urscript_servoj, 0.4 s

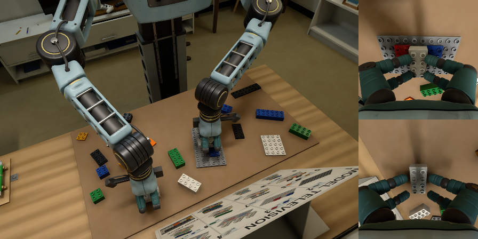R joints 69 37 -91 58 -98 70 32, 565 -293 28, 0 0 -100, -99 15 0, 33, tips 19 -25 110, 19 25 109, -19 25 109, -19 -24 109. L joints 68 -3 -95 56 -107 76 45, 478 -57 32, -1 0 -100, 95 -31 -1, 20, tips 19 18 109, 19 -18 110, -19 -18 109, -19 18 109. Torso joints 737. Base. Camera 879 -294 682, -62 22 -75, 39 92 -5
servoj([1.1990, 0.6423, -1.5797, 1.0173, -1.7080, 1.2152, 0.5506]) # right
rq_move(179) # right
set_thumb([0.019, -0.025, 0.110]) # right
set_index([0.019, 0.025, 0.109]) # right
set_middle([-0.019, 0.025, 0.109]) # right
set_ring([-0.019, -0.024, 0.109]) # right
servoj([1.1840, -0.0605, -1.6574, 0.9841, -1.8598, 1.3180, 0.7844]) # left
rq_move(210) # left
set_thumb([0.019, 0.018, 0.109]) # left
set_index([0.019, -0.018, 0.110]) # left
set_middle([-0.019, -0.018, 0.109]) # left
set_ring([-0.019, 0.018, 0.109]) # left
set_torso([0.737])
set_base([0.000, 0.000, 0.0000])

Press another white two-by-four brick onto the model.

servoj([1.1836, 0.6309, -1.5812, 0.9928, -1.7091, 1.1980, 0.5396]) # right
rq_move(178) # right
set_middle([-0.019, 0.025, 0.110]) # right
set_ring([-0.019, -0.025, 0.109]) # right
servoj([1.1785, -0.0661, -1.6598, 0.9703, -1.8618, 1.3112, 0.7781]) # left
rq_move(243) # left
set_thumb([0.019, 0.007, 0.102]) # left
set_index([0.019, -0.001, 0.097]) # left
set_middle([-0.019, 0.000, 0.095]) # left
set_ring([-0.019, 0.002, 0.098]) # left
